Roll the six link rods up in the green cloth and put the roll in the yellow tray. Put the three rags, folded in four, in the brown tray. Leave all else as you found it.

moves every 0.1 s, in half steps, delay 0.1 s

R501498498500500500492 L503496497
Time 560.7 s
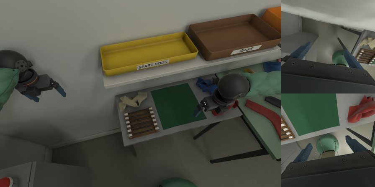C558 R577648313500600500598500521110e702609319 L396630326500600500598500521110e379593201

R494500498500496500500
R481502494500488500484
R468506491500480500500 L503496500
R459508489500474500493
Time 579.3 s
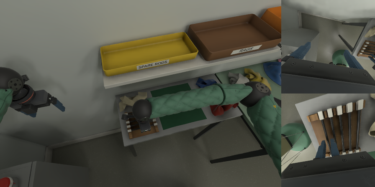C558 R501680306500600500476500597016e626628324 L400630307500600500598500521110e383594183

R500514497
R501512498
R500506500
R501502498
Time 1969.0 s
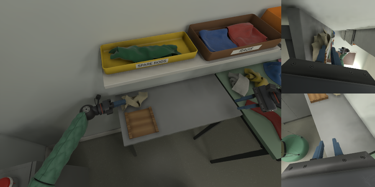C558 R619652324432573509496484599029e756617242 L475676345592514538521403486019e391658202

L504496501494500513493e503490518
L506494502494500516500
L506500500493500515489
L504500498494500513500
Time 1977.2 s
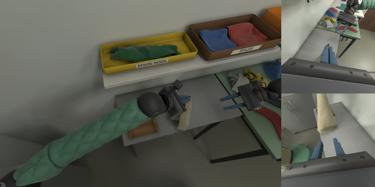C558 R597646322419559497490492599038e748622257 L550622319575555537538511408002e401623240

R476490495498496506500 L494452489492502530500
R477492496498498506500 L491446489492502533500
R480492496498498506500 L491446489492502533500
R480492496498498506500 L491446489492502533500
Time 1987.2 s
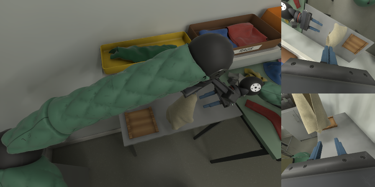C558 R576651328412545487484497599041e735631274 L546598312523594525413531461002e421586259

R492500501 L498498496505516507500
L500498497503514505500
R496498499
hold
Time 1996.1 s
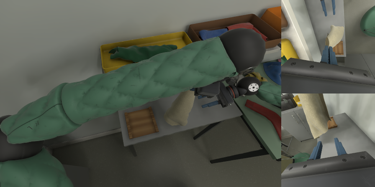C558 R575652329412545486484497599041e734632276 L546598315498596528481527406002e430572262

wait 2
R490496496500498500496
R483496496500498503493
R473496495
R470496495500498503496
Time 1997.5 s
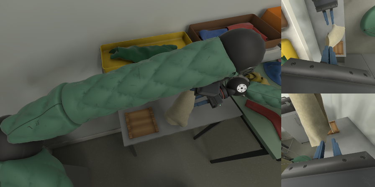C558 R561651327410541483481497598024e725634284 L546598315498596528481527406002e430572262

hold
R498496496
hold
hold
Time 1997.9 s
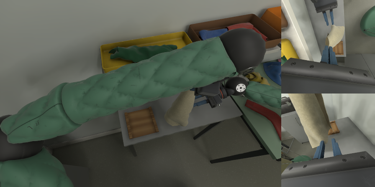C558 R561651327411541482480498598024e725635285 L546598315498596528481527406002e430572262

hold
hold
hold
hold
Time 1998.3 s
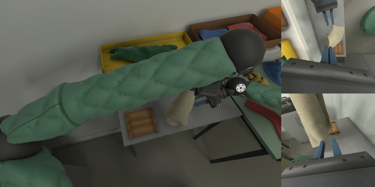C558 R561651327411541482480497598024e725635285 L546598315498596528481527406002e430572262

hold
hold
hold
hold
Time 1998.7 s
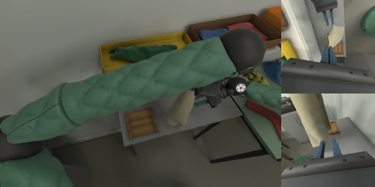C558 R561651327411541482480498598024e725635285 L546598315498596528481527406002e430572262

hold
hold
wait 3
R497496500
R495496512
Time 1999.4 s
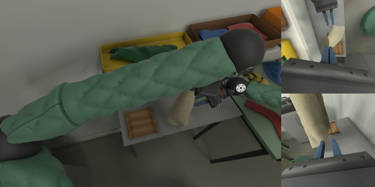C558 R561651327411541482480498598024e724635285 L546598315498596528481527406002e430572262

R493496523500500500497
R492496528500500500497
R493494526
R495494515
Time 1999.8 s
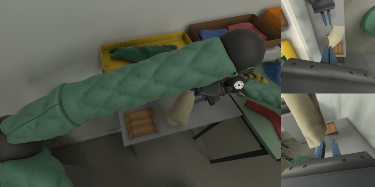C558 R560651332411541482480498598021e722636287 L546598315498596528481527406002e430572262

R496496505
hold
hold
hold
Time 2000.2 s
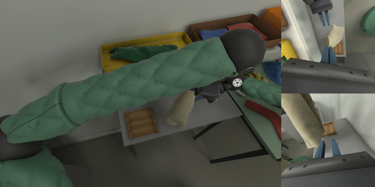C558 R559651334411541482480498598021e721636288 L546598315498596528481527406002e430572262

hold
hold
hold
hold
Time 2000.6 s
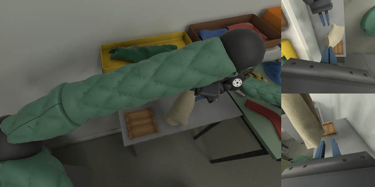C558 R559651334411541482480498598021e721636288 L546598315498596528481527406002e430572262

hold
hold
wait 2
R485490495513498506500
R472484492525496514497e484518510
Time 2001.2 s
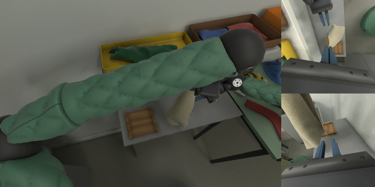C558 R559650334410540483479494598021e721637288 L546598315498596528481527406002e430572262

R464484490528494514500
R464486490524494512500
R465492491515496507500
R470500492
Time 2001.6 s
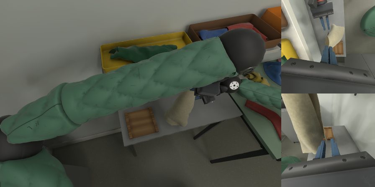C558 R552648332408535486477477595018e719639289 L546598315498596528481527406002e430572262

R471504494502500501500
R474506493
R478508494
R483506496
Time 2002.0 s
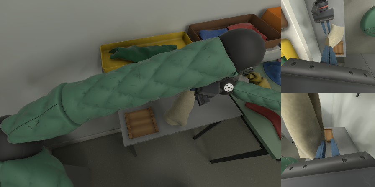C558 R546650331407535486477476594018e714641293 L546598315498596528481527406002e430572262

hold
hold
hold
hold
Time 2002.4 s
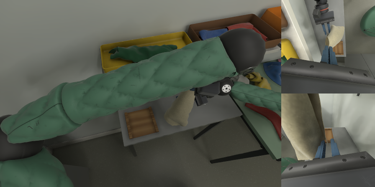C558 R545651331407535486477476594018e713642293 L546598315498596528481527406002e430572262

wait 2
R495498496500500500494
R494500495500500500491
R491500495e491500508
R491500495e491500508
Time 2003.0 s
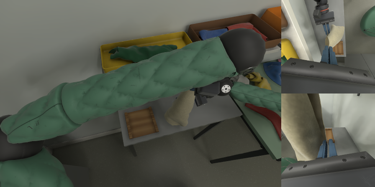C558 R545651331407535486477476594008e713642293 L546598315498596528481527406002e430572262

R494498495
R497500495
hold
R497498497500500500503
R497498497500500500503
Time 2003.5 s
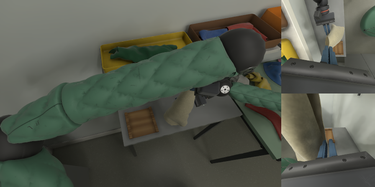C558 R544651330407535486477476594008e712641294 L546598315498596528481527406002e430572262

R497498497500500500492
hold
hold
hold
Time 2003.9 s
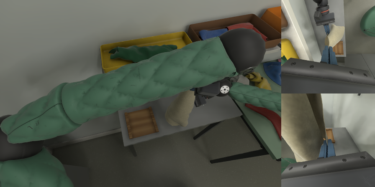C558 R544651330407534486477476594002e712641294 L546598315498596528481527406002e430572262

hold
hold
hold
hold
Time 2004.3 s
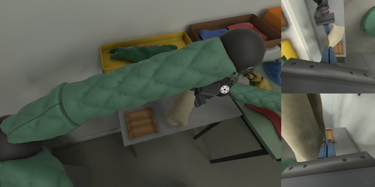C558 R544651330407534486477476594002e712641294 L546598315498596528481527406002e430572262

hold
hold
R504494495500502497500 L498498496502506501500
R511492494498502493500 L497498495500514503500
R516488490495504490500 L497496495502520504500
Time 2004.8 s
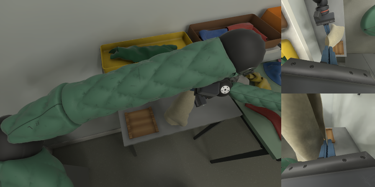C558 R545651330408536486477477595002e713639294 L546598315498596528477527407002e430572262

R519486490494504492500 L495496496502524504500
R522488490492504491500 L495498496502528504500
R522488490494504489500 L495498496500530506500
R523486488494504489500 L494498495500530506500e496508499
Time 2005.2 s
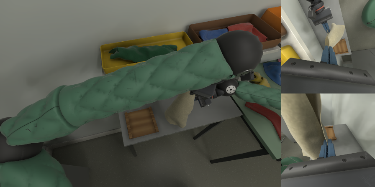C558 R549649329410541487479483596002e716635292 L545598315500596529461527412002e429574262

R526484488492504488500 L495496493502532507500e493510499
R526484488492506488500 L495496493502534507500e494514500
R526484488493506486500 L495498493502536507500
R528486490495504488500 L494498495500534506500
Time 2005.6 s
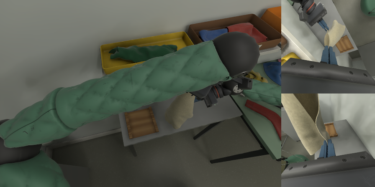C558 R554647327413547489481489598002e720629290 L544598314502595530440525424002e427575261

R528482490495504488500 L494496495502534507500
R525484490496504489500 L497498495503534505500
R523484491499506489500 L497498495503534505500
R523484491500504487500e511474494 L494498495503532505500
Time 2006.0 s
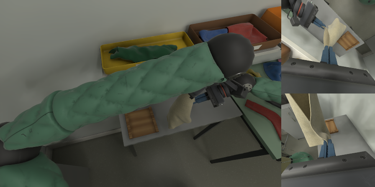C558 R561644325417555490484494599002e724623287 L544598314506595530420523444002e425578260

R523484491502504489500 L494498495503532505500
R523482491503504487500 L495500493503532505500
R525484493505504488500 L497504495505532507500
R524482494505502488500 L495504496506532505500
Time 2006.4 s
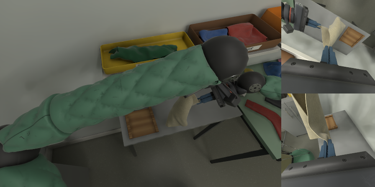C558 R566641324422562494486493599002e727617284 L543599313509595531409520464002e423581260

R525482493506502487500 L495504496506534505500
R524482494507502485500 L494504495506534505500
R524482494506504487500 L495506493506532505500e491518495
R524482494506504487500e504480495 L497508495506532505500
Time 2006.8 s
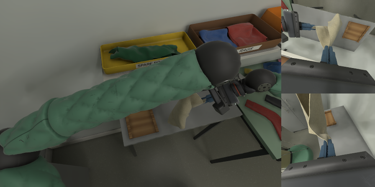C558 R571638323428569498487489599002e729613282 L542600312513594532402517488002e421584258

R524482494506502487500 L497508495508532507500
R521478494507502485500 L495508496509532505500
R518480494507502485500 L495510496509532505500
R517480496507504485500 L494510495508532507500
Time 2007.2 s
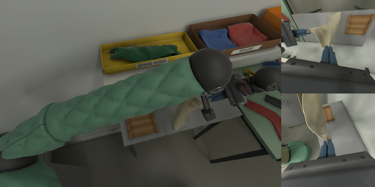C558 R576634322434575503488486598002e730609281 L542602312516593534401514509002e419586257

R515480497507504485500 L495510493508532507500
R514478496507502485500 L494512495508532507500
R512476495507502485500 L494514495510532506500
R512476495509502484500 L494518495510534506500
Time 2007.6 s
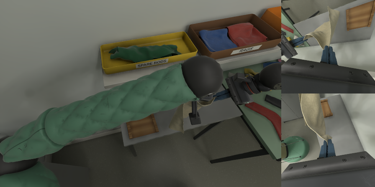C558 R580630322443582508488482598002e730604281 L541606312520591535406507534002e416591255

R511474496510504482500 L494524495512538508500e484528488
R511474496510502482500 L494526495512538508500
R513472498510502482500 L494526495513536506500
R513472498510502482500e485470511 L494526495513534506500
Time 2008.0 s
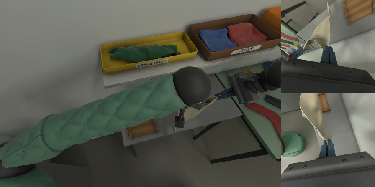C558 R583626322454587515487476596002e728599283 L540611311525589537418498558002e412596252

R510472498510504482500 L493528496513532506500
R507476498509504484500 L494524495512530508500
R507478498509502487500 L494524495510528506500
R507482498506500490500 L495518496509522505500
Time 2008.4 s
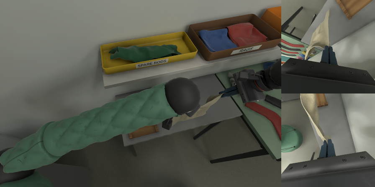C558 R585621322464591522486472595002e725593284 L539617311528588539433489574002e409602250

R505486497505502491500 L495512496506516502500
L498506496503510503500
L498500496
R498496499
